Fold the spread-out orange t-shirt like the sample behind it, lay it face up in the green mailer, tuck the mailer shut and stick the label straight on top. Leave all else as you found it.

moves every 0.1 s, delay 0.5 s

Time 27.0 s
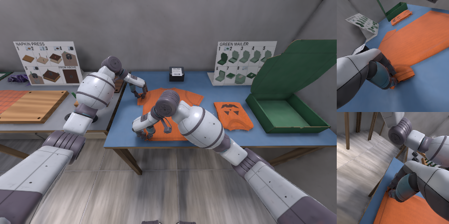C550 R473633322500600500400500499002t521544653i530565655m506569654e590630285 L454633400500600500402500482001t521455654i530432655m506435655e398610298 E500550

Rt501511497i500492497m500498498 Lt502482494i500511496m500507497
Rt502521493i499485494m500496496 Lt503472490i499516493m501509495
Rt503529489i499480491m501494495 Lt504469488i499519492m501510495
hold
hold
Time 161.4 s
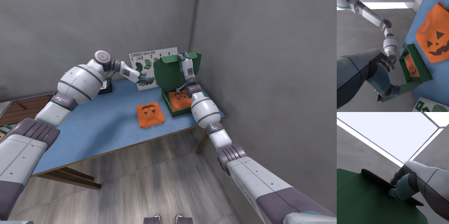C550 R522586446468489594503401490000t522548652i531566654m505567655e574634293 L467606414562549561431497572061t522483653i530401654m506401654e378595301 E500550

R501498499497500499500t500498500i500498498m500498498
R501499498497500499500t500494500i500501498m500501498
R501500498t500490501i499507499m500507498
R501500499497500500500t500488501i499511499m500512498
R501500499497500500500t500487501i499514499m500516498
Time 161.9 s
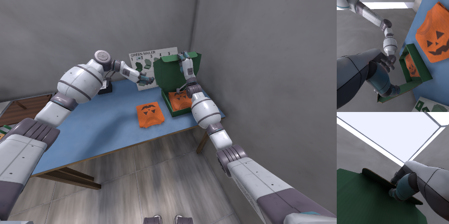C550 R522586445468491594502400492004t522547652i532572655m506571657e575634291 L467606414562549561431497572061t522483653i530401654m506401654e378595300 E500550

R501499498497500499500t500487501i498515499m500515498
R501499496t500488500i498515499m500512499
R501498496498500499500t500488500i499510501m500507501
R501499496t500488499i500507501m500506501
R502499497498500500500t500490500i501504501m500506501
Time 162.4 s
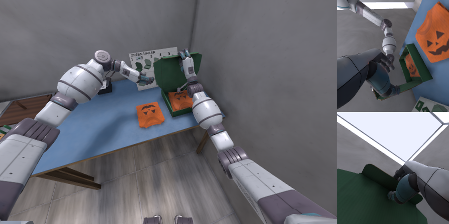C550 R523585444468496595502400496033t521533653i530586654m506586654e576635289 L467606414562549561431497572061t522483653i530401654m506401654e378595300 E500550

R501500497t500495500
R501501498499500499500t500499500
Rt500501500
hold
hold
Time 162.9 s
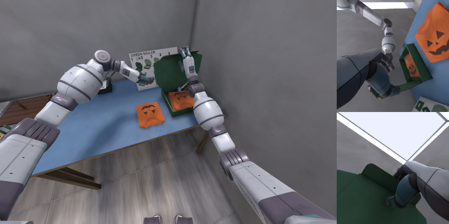C550 R524584442468499595500400499062t521516653i529599654m506598654e577637288 L467606414562549561431497572061t522483653i530401654m506401654e378595300 E500550

hold
R500500499499500500500t500504500i500496500m500497500
R501499497498500500500t500507500i500493500m500493500
R502497495496500499500t500510500i500490500m500490500
R502496493495500498500t501500500i500499500m500498500
R503494490493500498500t500506500i500497500m500499500
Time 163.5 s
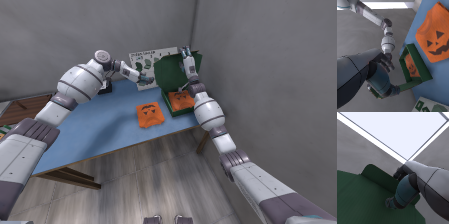C550 R524584441468500595500400500065t521515653i530600654m506601654e578637287 L467606414562549561431497572061t522483653i530401654m506401654e378595300 E500550

R504493489491500497500t500499500i500499500m500499500
R504490491488500496500t500504500i500496500m500495500
R502487494487500496500t500504500i500496500
R501486497486500496500i500498500m500499500
R500484499486500495500t501515498i500492499m500497499
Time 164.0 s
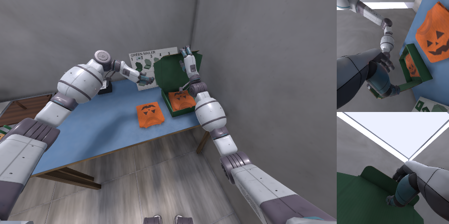C550 R525583439468507595497400507051t522522653i530593654m506594654e579638284 L467606414562549561431497572061t522483653i530401654m506401654e378595300 E500550

R499482501485500495500t500501500i500499500m500499500
R499481502485500495500t500504499i500497500m500497500
R499483502485500495500t499494501i500503501m500500501
R501483502485500495500e512480523
R500486502485500495500e515477524
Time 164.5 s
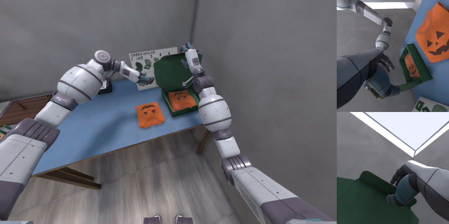C550 R526578436470530590490405529038t522530653i530587654m506589654e579639284 L467606414562549561431497572061t522483653i530401654m506401654e378595300 E500550

R501487502485500494500
R499489503485500495500
R499488505485500495500
R497490507485500495500
R497490508485500495500
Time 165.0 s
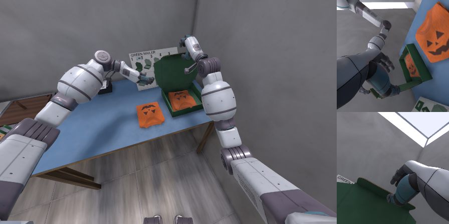C550 R525570436474557578482418554039t521529653i530588655m506588655e580630295 L467606414562549561431497572061t522483653i530401654m506401654e378595300 E500550

R497492508485500495500
R497492509485500495500
R497494509485500495500
R497495510485500495500
R497499510486500495500
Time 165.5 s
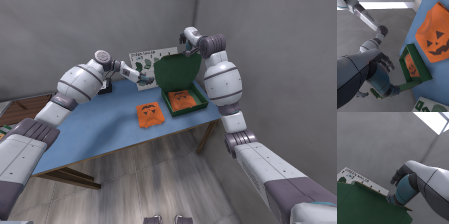C550 R525566438479577561476436573039t521528653i530588655m506588655e582617308 L467606414562549561431497572061t522483653i530401654m506401654e378595300 E500550

R496501511486500495500
R496505511486500495500
R496505512486500495500e496466518
R497507511488500495500e503466515
R498507510490500496500e502471513
